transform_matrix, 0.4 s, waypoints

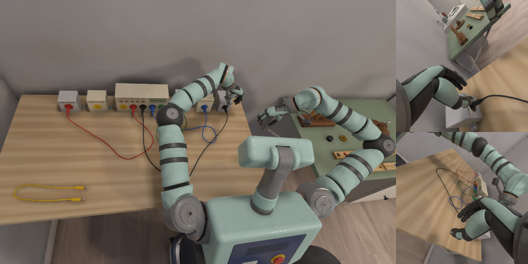R 487 -164 962, 0 1 -100, 24 97 1, 26, tips 13 20 104, 18 59 105, 4 59 105. L 637 -64 920, 0 0 -100, -22 98 0, 26, tips 13 -20 104, 18 -59 105, 3 -59 105. Base. Camera 2 339 1653, 53 -24 -81, -15 -97 19
right matrix: -0.971 0.238 0.001 0.487 0.238 0.971 0.006 -0.164 0.000 0.006 -1.000 0.962; gripper: 0.026; thumb: 0.013 0.020 0.104; index: 0.018 0.059 0.105; middle: 0.004 0.059 0.105
left matrix: -0.976 -0.216 0.004 0.637 -0.216 0.976 -0.001 -0.064 -0.003 -0.002 -1.000 0.920; gripper: 0.026; thumb: 0.013 -0.020 0.104; index: 0.018 -0.059 0.105; middle: 0.003 -0.059 0.105
base: 0.000 0.000 0.000

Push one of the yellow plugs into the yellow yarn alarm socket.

right matrix: -0.971 0.238 0.001 0.487 0.238 0.971 0.004 -0.163 0.000 0.005 -1.000 0.962; gripper: 0.027; thumb: 0.013 0.019 0.104
left matrix: -0.971 0.237 0.003 0.564 0.237 0.971 0.000 0.026 -0.003 0.000 -1.000 0.913; gripper: 0.027; index: 0.018 -0.058 0.105
